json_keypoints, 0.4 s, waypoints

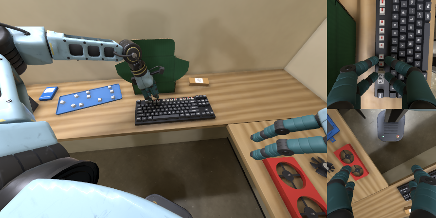R 284 -151 1255, 0 0 -100, 0 100 0, 112, tips 19 -66 131, 19 66 131, -19 66 131, -19 -66 131. L 491 255 1062, 15 -26 -95, -85 -52 0, 10, tips 19 13 131, 19 -13 131, -19 -14 131, -19 14 131. Base. Camera 123 33 1475, 58 27 -77, 42 -91 0
{"right": {"points": [283.7, -150.9, 1375.3, 283.6, -216.9, 1255.4, 283.5, -85.2, 1255.2], "thumb": [18.6, -65.9, 131.1], "index": [18.6, 65.8, 131.2], "middle": [-18.6, 65.7, 131.2], "ring": [-18.6, -65.7, 131.2]}, "left": {"points": [472.5, 285.9, 1176.7, 478.0, 246.7, 1062.4, 503.8, 262.5, 1062.3], "thumb": [18.6, 13.3, 130.7], "index": [18.6, -13.2, 130.9], "middle": [-18.6, -13.8, 131.0], "ring": [-18.6, 13.6, 131.1]}, "base": [0.0, 0.0, 0.000]}

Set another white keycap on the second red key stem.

{"right": {"points": [284.1, -151.3, 1375.2, 283.9, -217.3, 1255.2, 283.9, -85.6, 1255.1], "thumb": [18.6, -65.8, 131.2], "index": [18.6, 65.7, 131.2]}, "left": {"points": [472.9, 286.5, 1173.2, 478.6, 247.3, 1058.9, 504.4, 263.1, 1058.8], "thumb": [18.6, 13.4, 130.8], "index": [18.6, -13.2, 130.8], "middle": [-18.6, -9.9, 129.9], "ring": [-18.6, 9.9, 130.1]}, "base": [0.1, 0.1, 0.000]}
